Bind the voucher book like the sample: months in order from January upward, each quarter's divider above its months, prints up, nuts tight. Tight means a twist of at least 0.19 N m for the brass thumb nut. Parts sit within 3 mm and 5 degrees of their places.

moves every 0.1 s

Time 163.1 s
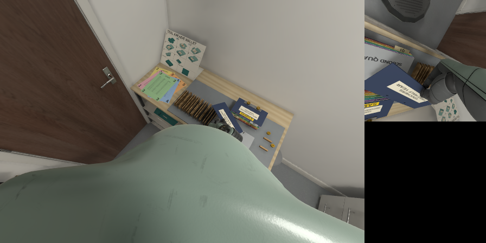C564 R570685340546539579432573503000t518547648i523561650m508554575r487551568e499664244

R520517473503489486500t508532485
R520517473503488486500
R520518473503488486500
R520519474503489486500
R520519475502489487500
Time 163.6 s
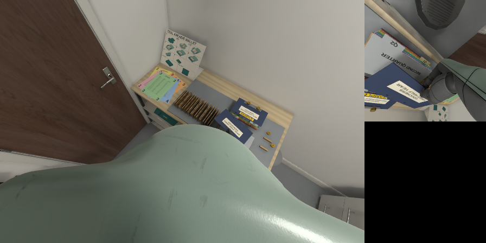C564 R580695326535523591453588496000t519547648i523561650m508554575r487551568e492663245

R519518477502490488500
R517516480502491489500
R513514484502492491500
R510510488501494493500
R507506492500497496500
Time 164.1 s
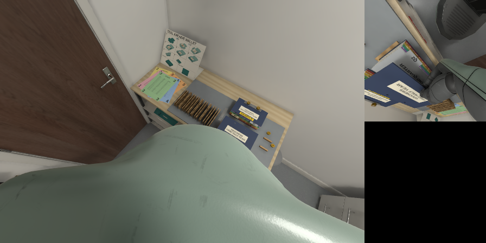C564 R588702316522513597471596493000t519547648i523561650m508554575r487551568e495663249

R504503496500499498500
R501502499
R500501500500500499500
Rt509532485i506468484
hold
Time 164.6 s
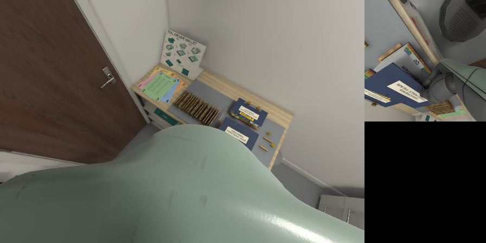C564 R589704314521513597474596493000t519547648i523561650m508554575r487551568e496664249

hold
R500502500
R500505499501500501500
R500508499502501502500
R500509500502501502500
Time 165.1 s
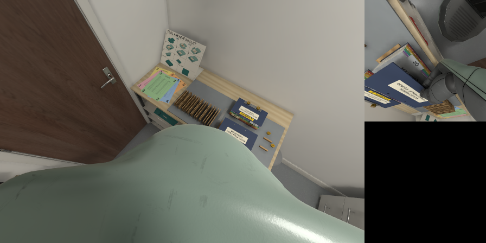C564 R589706314521512597472596495000t519547648i523562650m508554575r487551568e496664249

R500508500502501502500
R500506499
R500506500
R500506500
R500506500
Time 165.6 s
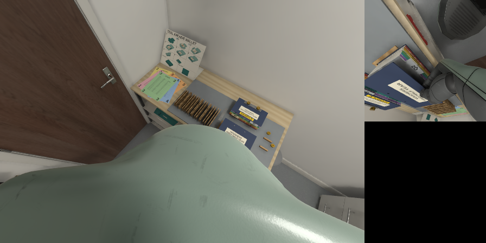C564 R589709314522510597471595497000t519547648i523562650m508554575r487551568e497664249

R499505500499500501500
R500498501495500504500
R501491501492501507500
R502489501490501508500
R501490502490500507500
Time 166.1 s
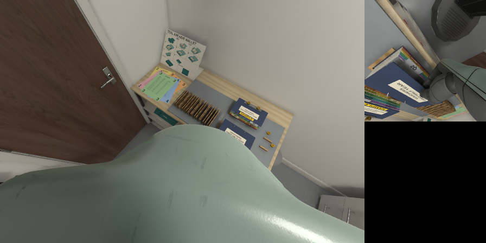C564 R589708314522523595462592487000t519547648i523562650m508554575r487551568e500664250

R501493501494499504500
R500498500t510532484i506469484
hold
hold
R500500500t507525490i504476489
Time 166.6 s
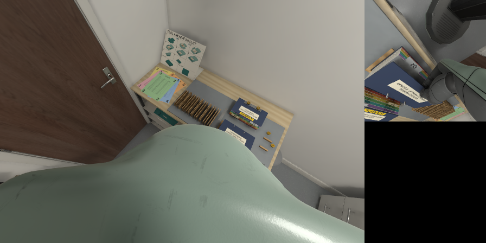C564 R590707315520529594459589482000t519547648i523561650m508554575r487551568e503664250

Rt502509497i501492497
Rt500499500i499500500
R500500500i500501500
hold
Rt501500500i501500500
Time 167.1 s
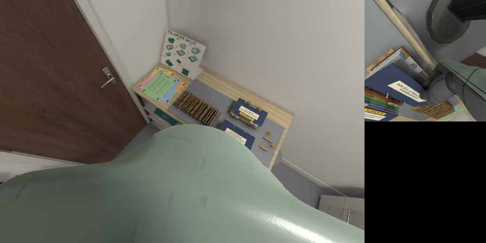C564 R590707315520528594459589482000t519544648i523562650m508554575r487551568e503664250

Rt501499499i499505500
Rt501495499i498515500m500499504r500499503
Rt501490500i498515498m500498508r500499506
Rt500492501i497520497m500498509r500499506
Rt500497501i497516498m500500505r500499507
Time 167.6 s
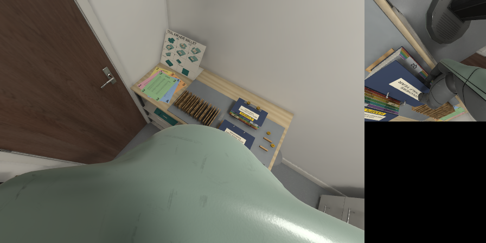C564 R590707315520528594459589482011t519535648i521578649m508552583r487550573e503664250

Rt500502500m500501504r500499506
Ri498506500m500500503r500499504
Rt500502500i499503501m500500503r500499502
R499502500i499501502m500500503
Ri499500502
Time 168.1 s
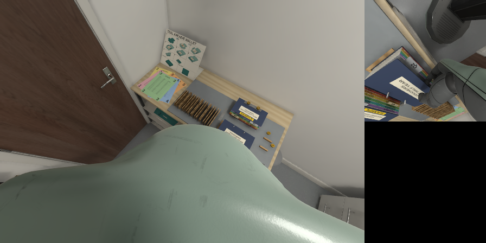C564 R590707315520528594459589482011t520537649i520582649m508553588r487548579e503664250

Ri499499502
Ri499499502
Ri499498501
Ri500498501
Ri500497500
R500499500499499500500
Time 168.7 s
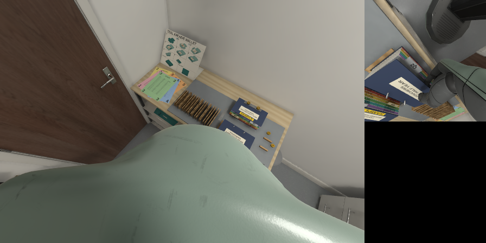C564 R589707315520528594459589482009t519537649i520579651m508553589r487548579e503664250

R501498500497498500500i500497499
R501498501493497499500i500497499
R501498501491497498500
R500499500490496498500i500498499
R500499500489495498500
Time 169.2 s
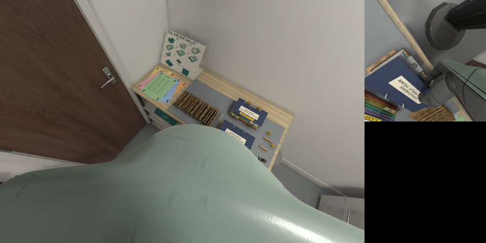C564 R589707315515540590462587468008t520537649i521575650m508553589r487548579e506664250

R498499498489496498500
R496499494491497499500
R492497488497498498500
R490492483503499497500
R493487483507500495500
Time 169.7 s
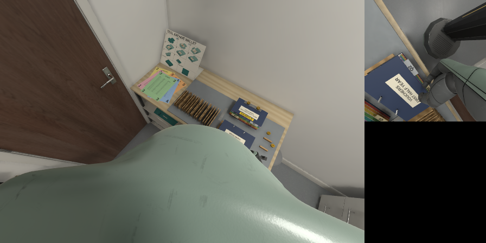C564 R586706310513548587468585458007t520537649i521575650m508553589r487548579e503664250

R497483487509501494500i500501500
R500484495509504497500
R502487503510507502500
R503488508511510505500
R503489510512512506500
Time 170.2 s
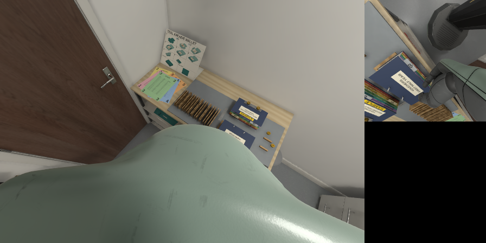C564 R587698308521534592467591474008t520537649i521575650m508553589r487548579e497664249

R504489511512512507500
R504490512512512507500
R505492513513512507500
R506493514513512507500
R507493514512512507500
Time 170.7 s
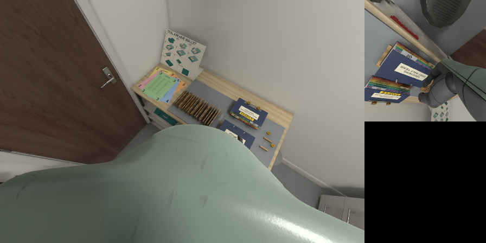C564 R590691315541515590452587508008t520537649i521575650m508553589r487548579e494663249

R507494514512512507500
R508494514513512507500
R508493515513511507500
R508494515512511508500
R509494516512511508500
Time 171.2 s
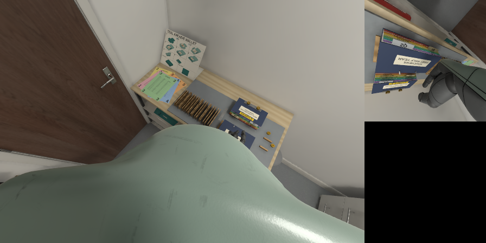C564 R596687323560502580445574539008t520537649i521575650m508553589r487548579e492663247

R509494516513511507500
R509494516513511507500
R509494516512512508500
R509494516512512508500
R509495516512511508500
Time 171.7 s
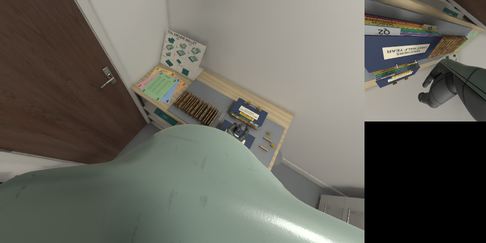C564 R602683331577495564448553567008t520537649i521575650m508553589r487548579e493663245

R509496515512511508500
R509496515512511508500
R508497515512511508500
R508497515511512507500
R508497515511512507500
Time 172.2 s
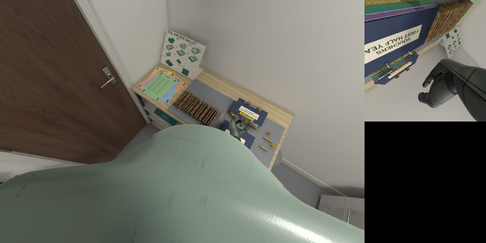C564 R608681339590496544459528587008t520537649i521575650m508553589r487548579e495663244

R506497515512512508500
R506497515512512508500
R505498514511511507500
R504497513511511506500
R502498510510509505500
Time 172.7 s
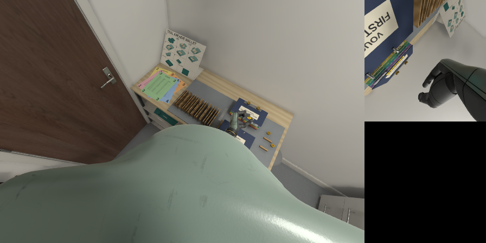C564 R611680345597502522478502597008t520537649i521575650m508553589r487548579e501664245

R501498508508507504500
R501499504504504502500
hold
hold
hold
Ri500500501
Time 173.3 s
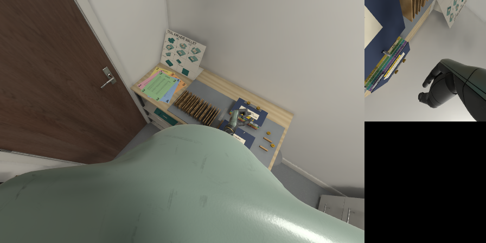C564 R612680347599504516484494599008t520537649i521575650m508553589r487548579e502664246

Rt500494501i499507502
Rt499480503i498523503
Rt500464502i499535501
Rt501460499i500536498
Rt501469496i501527495
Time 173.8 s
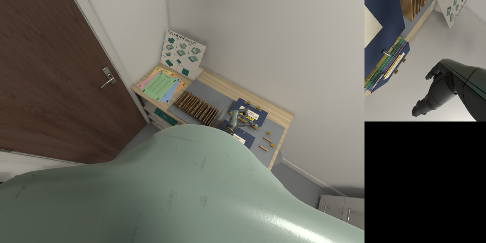C564 R612680347599504516484495599068t520497650i520616651m508553589r487548579e502664245

Ri500514496
hold
hold
R500499504504504502500t500502501i499500500
R501498508508507504500t500506501i500497500
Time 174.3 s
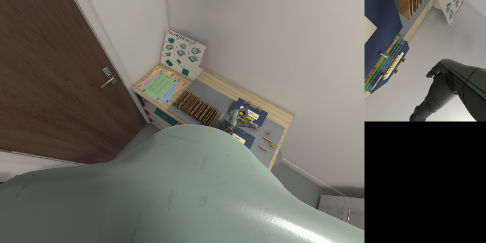C564 R612679348599506512488490599079t520488648i519619650m508553589r487548579e503664246

R501499510510509505500t500509501i500493500
R501500510512511506500t500511501i500491500
R501499511513512506500i500491499
R500500510513512506500t500506499i500490500
R500500510513512506500t500504498i500490495
